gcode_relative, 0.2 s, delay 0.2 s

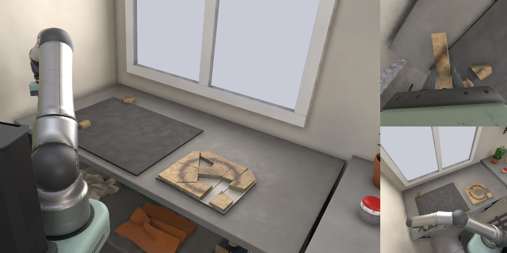R 552 366 66, -6 -7 -100, 46 -89 4, 35. Base. Camera -553 -440 685, 87 17 -46, 22 -97 6

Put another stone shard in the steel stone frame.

G91 G1 X-12.5 Y-44.0 Z1.6 A0.2 B-0.2 C-13.7 S0.1
